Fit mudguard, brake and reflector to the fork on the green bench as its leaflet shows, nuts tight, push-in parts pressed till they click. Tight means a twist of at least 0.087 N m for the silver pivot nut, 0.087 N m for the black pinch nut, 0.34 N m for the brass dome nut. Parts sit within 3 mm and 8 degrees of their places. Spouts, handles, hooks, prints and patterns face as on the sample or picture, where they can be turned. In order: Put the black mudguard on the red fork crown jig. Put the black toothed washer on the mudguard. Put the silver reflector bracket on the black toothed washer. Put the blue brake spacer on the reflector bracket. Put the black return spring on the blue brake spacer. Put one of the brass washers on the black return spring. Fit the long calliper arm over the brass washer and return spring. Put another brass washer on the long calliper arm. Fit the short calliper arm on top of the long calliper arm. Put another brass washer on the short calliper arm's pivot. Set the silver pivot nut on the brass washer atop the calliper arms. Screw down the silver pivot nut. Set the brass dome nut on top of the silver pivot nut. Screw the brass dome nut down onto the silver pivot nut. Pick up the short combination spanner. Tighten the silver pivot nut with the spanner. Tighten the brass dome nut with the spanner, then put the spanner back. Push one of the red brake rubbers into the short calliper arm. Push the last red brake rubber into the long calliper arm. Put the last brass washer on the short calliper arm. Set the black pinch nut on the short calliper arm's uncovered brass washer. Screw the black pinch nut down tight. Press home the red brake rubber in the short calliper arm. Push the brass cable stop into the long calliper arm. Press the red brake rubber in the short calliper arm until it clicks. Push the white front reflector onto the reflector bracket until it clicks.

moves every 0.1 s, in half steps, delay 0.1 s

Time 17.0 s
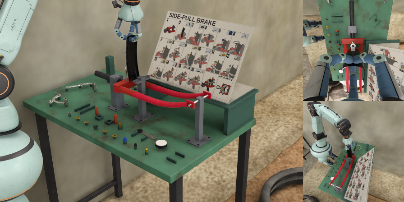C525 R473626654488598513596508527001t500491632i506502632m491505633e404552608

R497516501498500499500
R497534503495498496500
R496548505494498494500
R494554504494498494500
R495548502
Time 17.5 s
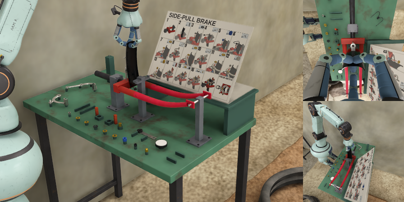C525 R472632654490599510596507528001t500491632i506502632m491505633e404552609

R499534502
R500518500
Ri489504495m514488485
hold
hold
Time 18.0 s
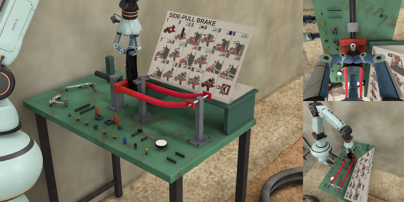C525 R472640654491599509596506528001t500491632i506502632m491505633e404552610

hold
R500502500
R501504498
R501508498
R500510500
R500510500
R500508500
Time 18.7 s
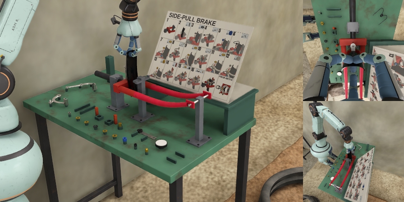C525 R472642654491599509596506528001t500491632i506502632m491505633e405553610

Ri490504495m514488484
hold
hold
R499516502
R499534504
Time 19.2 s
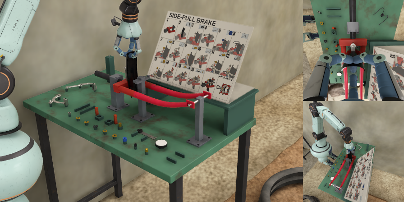C525 R472643654492599509596506528001t500491632i506502632m491505633e405553610

R497548501
R498552499
R500542500t499506496i491504497
R500528500
R500514500
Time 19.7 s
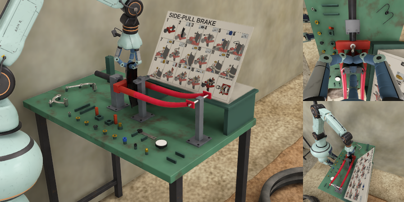C525 R472655654491599509596506528001t500491632i506502632m490505633e408555612

hold
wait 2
R500500500t500503498i496501498m508493493
Rt500500499i499500500m501500500
Rt500498500i502501500m498501500
Rt500496500i504502500m496502500
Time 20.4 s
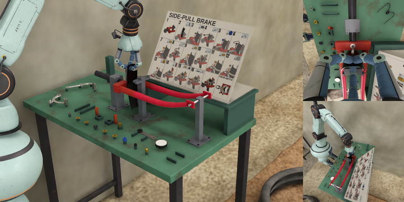C525 R472656654491599509596506528002t500491632i506502632m490504633e408556612

Rt500493500i509506500m493505499
Rt500493500m493505499
Ri505504501m496503500
Rt500498501i502502501m500501501
R501490498
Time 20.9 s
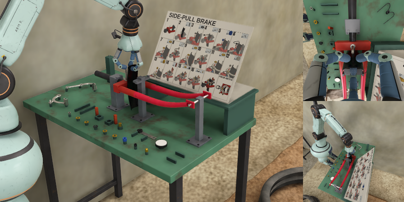C525 R472656654491599509596506528019t500483632i514507632m483509632e408556612

R503472497m501499500
R497464490500496500500
R487470483498488499500
R472486466497482497500i500501500
R455506449495480496500
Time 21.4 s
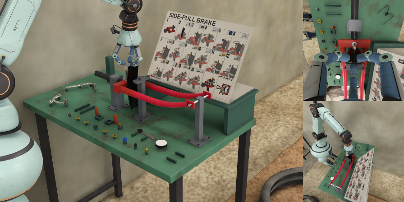C525 R471650652492599508595506532020t500482633i515508632m484509633e406553610

R442524438495478496500
R438540437497478497500
R439552440497480497500
R442558443497480497500
R446564449497480497500
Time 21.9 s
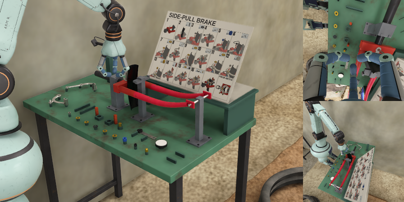C525 R456658637495600504587503550020t500482633i515509632m484509633e395547604

R449570454497482497500
R452578457497482497500
R456584463497482497500
R464586470499482497500
R473588475499482496500
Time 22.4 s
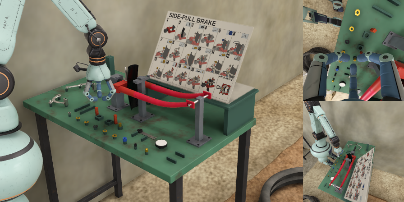C525 R443677624498600501577501564020t500482633i515509632m484509633e395547604

R483576483499486496500
R490560492499488497500
R496536499
R498516499
hold
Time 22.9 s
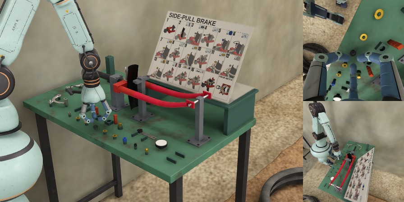C525 R439695620500600500569500573020t500482633i515509632m484509633e406553610

hold
hold
R498512499
R497526497498498499500
R499530497
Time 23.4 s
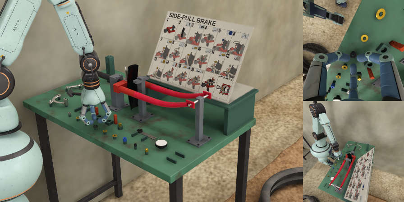C525 R438697620500600500569500573020t500482633i515509632m484509633e407554610

R500524500
R500514500
hold
hold
Rt500505500i496497500m505498500
hold
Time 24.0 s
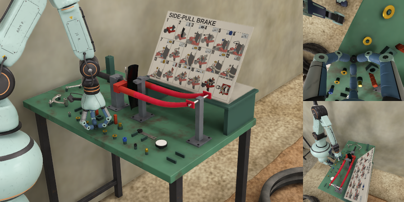C525 R438702620500600499568500573020t500482633i515509632m484509633e411557613

Rt500505500i496497500m505498500
Rt500500499i499500499m501499499
Rt500502498i496498497m504497497
Ri495497496m505497496
Rt500503498
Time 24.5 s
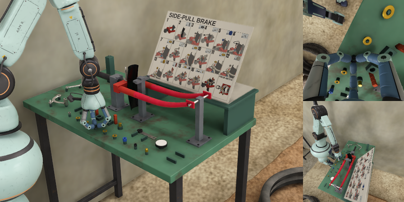C525 R438702620500600499568500573014t500486633i513507633m487507633e411557613

Rt500504498i494497496m506498496
Rt500504497i493496495m507497495
Rt500505497m508497495
Ri492495495
R500496500t500506496i491495494m509496494
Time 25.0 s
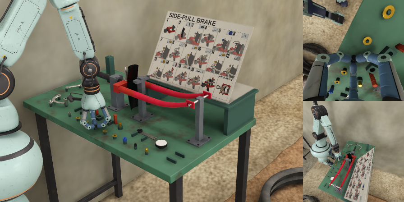C525 R438702620500600499568500573013t500486633i513507633m487507633e411557613

R499478502500498500500
R501454503500494500500
R507426509500492500500
R513406517500488500500
R520398526500486500500i491494493m510496494
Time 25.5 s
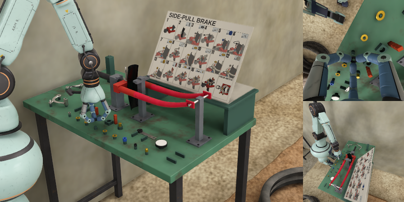C525 R439692621500600500565500576013t500486633i513507633m487507633e403551609

R526398533500486500500
R532402539500486500500
R537408545499484502500
R544414554499484502500
R548422560500482500500
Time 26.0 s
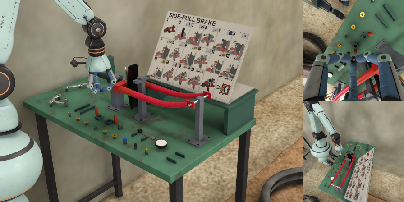C525 R446666630501600500555500584013t500486633i513507633m487507633e389544602

R554432568500480500500
R558446574500478500500
R563468578500476500500
R562488576500474500500
R548504560500474500500
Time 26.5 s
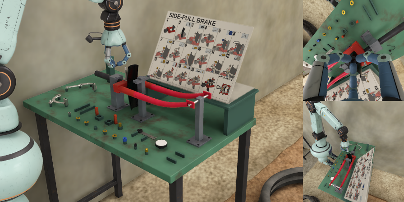C525 R461649648500600499538501593013t500486633i513507633m487507633e395548607

R531512539500476500500
R513510517503484499500
R503504503
Rm510497494
R500500500
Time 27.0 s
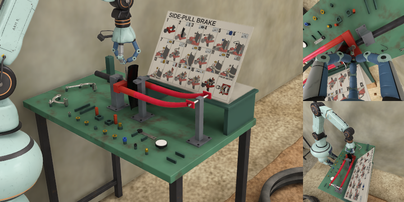C525 R468650658500600499521501598013t500486633i513507633m487507633e402553613

hold
R500504500
R501510498
R501512498
R501512498500502500500
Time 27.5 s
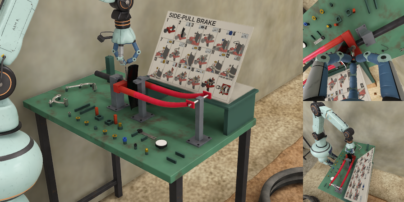C525 R468652657501600500522500598013t500486633i513507633m487507633e402553613

R499510497
R498510499
R500512500
R500512500
R500512500
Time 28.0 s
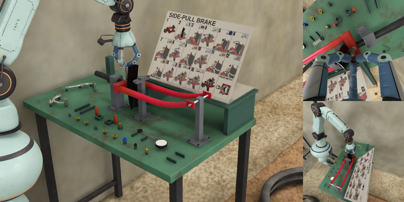C525 R468655657501600500522500597013t500486633i513507633m487507633e403554614

R500510500
Ri490493492m510498494
hold
hold
R500516500
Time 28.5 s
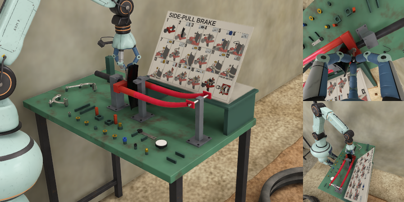C525 R468656657501600500522500597013t500486633i513507633m487507633e404554614

R500532500
R500544500
R500548500
R500540500
R500528500
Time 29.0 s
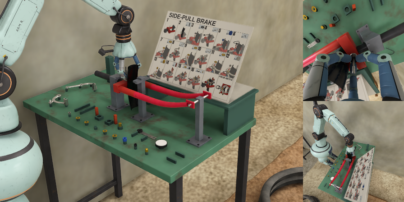C525 R468666657501600499522500597013t500486633i513507633m487507633e407556616

R500514500
hold
hold
hold
Rt500503498i495496496m505499497
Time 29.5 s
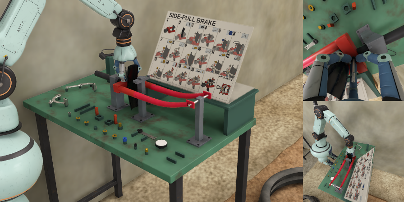C525 R468669657501600500522500597013t500486633i513507633m487507633e408558617

R500502500t500499500i499500500m501500500
Rt500498500i502501500m498501500
R500500500t500496500i504502500m496502500
R500498500t500490500i510506500m491506500
R500494500t500486501i512507500m488507500
R497476503
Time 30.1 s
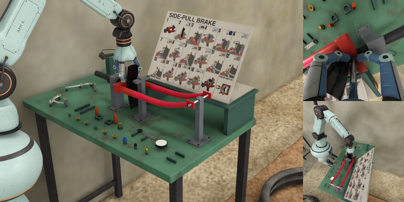C525 R468669657501600500522500597023t500480633i517509633m483509633e408558617

R494456506500502500500t500494500
R480436508503506499500m498502500
R468422505503508499500t500500499
R467430480503510497500
R472446447505512498500
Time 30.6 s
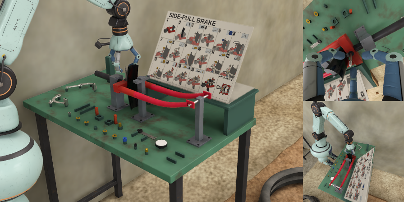C525 R464656658502600501526499597044t500469633i526515633m474515633e401552613

R483468417505512498500
R492486399503510499500
R501504392503510499500
R510518395503508499500
R517530395503508499500
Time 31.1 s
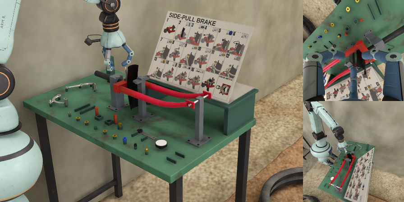C525 R460648637504600505535494593044t500470632i526515633m474515633e389544601

R520542403501508498500
R525556413501506498500
R530568424501504498500
R533580438501504498500
R536588453499504497500
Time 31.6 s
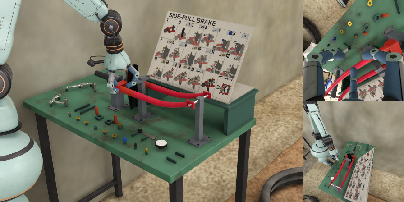C525 R466661612506600508541491591044t500470632i526515633m474515633e395545598

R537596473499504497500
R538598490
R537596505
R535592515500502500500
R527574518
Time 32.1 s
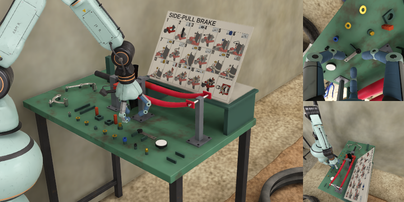C525 R476686606507600507543491590044t500470632i526515633m474515633e417557599

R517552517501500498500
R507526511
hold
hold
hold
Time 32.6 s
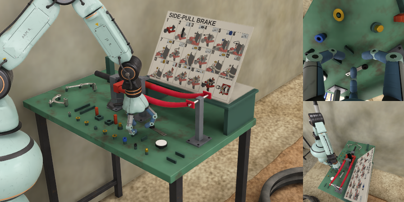C525 R481699609507599507543490590044t500470632i526515633m474515633e427565602

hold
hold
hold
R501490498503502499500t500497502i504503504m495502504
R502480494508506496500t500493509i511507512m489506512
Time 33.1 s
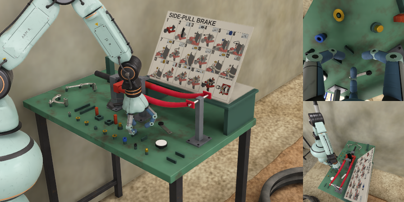C525 R481698609507599507543490589044t500470632i526515633m474515633e427565602

R502474490515512493500t500472514i524514513m476514513
R500474487522514491500t500470510i527515508m474515508
R501474485527518491500t500464504i529517503m471517503
R502474484529518489500t500475501i522513500m478513500
R502478484529518489500t500483499m486508499
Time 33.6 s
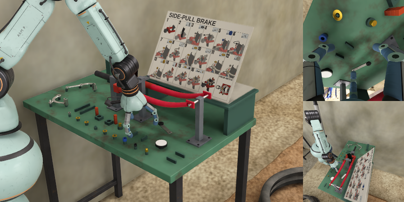C525 R481692607515596522552474581115t500435647i557533647m443533647e423560597

R502480484528520489500i505503499
R504482484528520489500t500497500
R505480487530520488500
R505482487530520488500
R505484487529520489500
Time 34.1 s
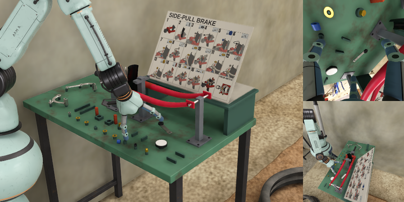C525 R482686604531585542561448560142t500418647i571541646m429541646e421558589

R506486489529520489500
R507486492528520487500
R507488492528518487500
R509490493530518488500
R512494496529520489500
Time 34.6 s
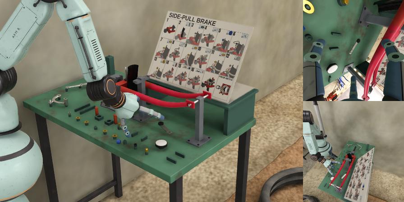C525 R484682601547570555563430535142t500418647i571541646m429541646e424560582

R513496498529520489500
R513496500530520488500
R515496501528520487500
R516498502528518489500
R517500506525516490500
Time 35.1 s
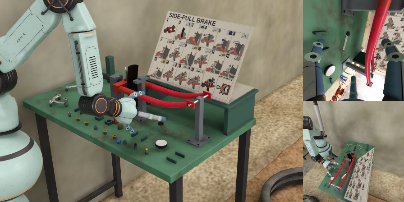C525 R489679601565546560557418500142t500418647i571541646m429541646e432567578

R515502505518512492500
R509502503513508494500
R506500502508506496500
hold
hold
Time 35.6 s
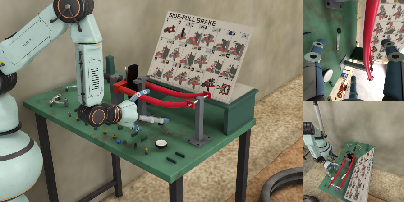C525 R492679602574532559551416482142t500418647i571541646m429541646e439574578

hold
R512502513
R526502529
R536504541
R544504548
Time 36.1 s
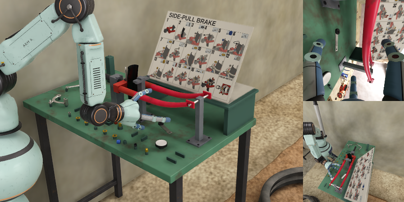C525 R495679604574532559551416481142t500418647i571541646m429541646e439574581

R544506548
R541506545
R534506536
R525504526
R512502513
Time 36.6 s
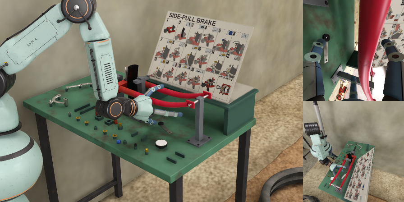C525 R506681616574532559551416481142t500418647i571541646m429541646e440577590

hold
R500500500
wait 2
R503500503
R506502506
R507502509
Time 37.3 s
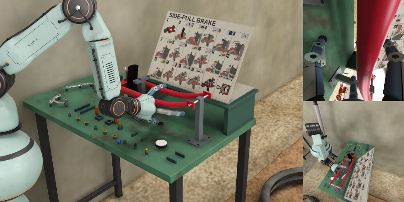C525 R508681618574532559551416481142t500418647i571541646m429541646e441578591

R508502507502498501500
R508502507
R510502508
R510502508
R505506504
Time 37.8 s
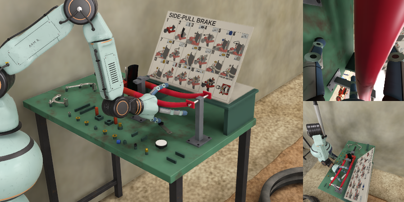C525 R510682621573531560551416481142t500418647i571541646m429541646e441579592

R502510501
R502508501
hold
R500500500t500498499
hold
Rt500497498
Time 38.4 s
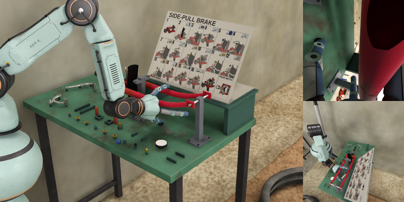C525 R511683621573532560552416481142t500419647i571541646m429541646e442580593

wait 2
R500500500t500497499
R497500497
R491502490t500497499
R483502483t500497499
R475502474
R471502468t500496499
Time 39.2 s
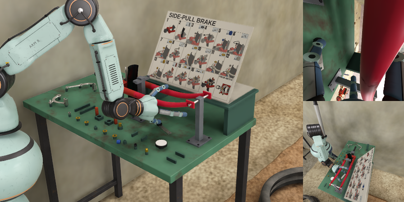C525 R509683619573531560551416481142t500419647i571541646m429541646e442580591

R469502468
R471502468
R474504471
R480504480t500496498
R489502490t500495498
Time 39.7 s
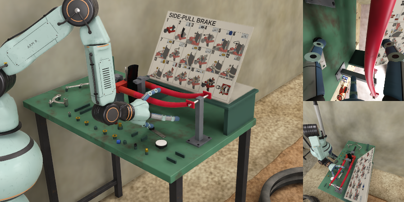C525 R502683611574531560551416481142t500419647i571541646m429541646e442578586

hold
hold
hold
R486504486t500494497
R471504475
